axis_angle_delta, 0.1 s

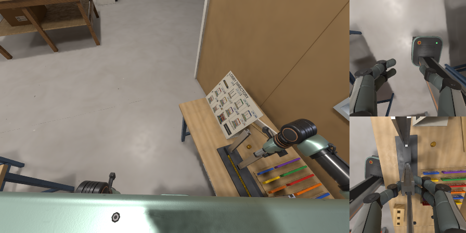R 343 -402 300, 0 0 -100, 31 -95 0, 18, tips 0 -17 145, 12 17 147, -12 18 146. L 152 252 241, 0 3 -100, -4 -100 -3, 49, tips 0 34 146, 12 -32 146, -12 -32 146. Base. Camera 122 0 942, 55 1 -83, 2 -100 0

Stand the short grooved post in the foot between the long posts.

right position: 0.0 -0.2 -0.3; rotation: -0.84 -0.54 -0.01 0.1; gripper: 0.3; thumb: 0.0 2.5 -1.2; index: 0.0 -2.1 -0.9; middle: 0.0 -2.0 -0.8
left position: 0.0 0.0 0.0; rotation: -0.87 -0.49 -0.05 0.1; gripper: 5.0; thumb: 0.0 0.0 0.0; index: 0.0 0.0 0.0; middle: 0.0 0.0 0.0
base: 0.0 0.0 0.0
